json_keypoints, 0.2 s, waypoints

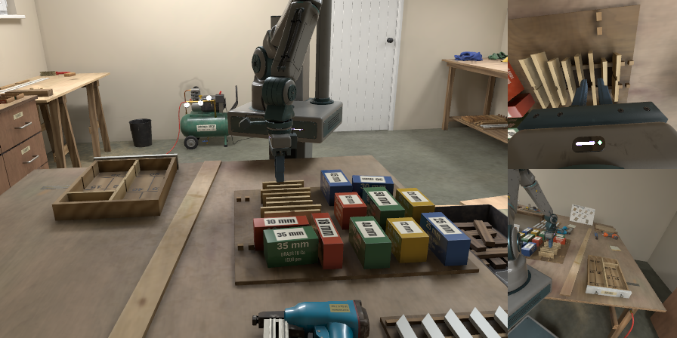R 494 196 88, 0 0 -100, -89 -45 0, 19. Base. Camera 1479 576 485, -86 -39 -34, -41 91 -3
{"arm": {"points": [493.9, 196.0, 208.4, 511.0, 204.6, 88.4, 476.4, 187.0, 88.5]}, "base": [0.0, 0.0, 0.000]}

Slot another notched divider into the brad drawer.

{"arm": {"points": [494.7, 195.5, 196.3, 511.8, 204.1, 76.3, 477.2, 186.5, 76.4]}}
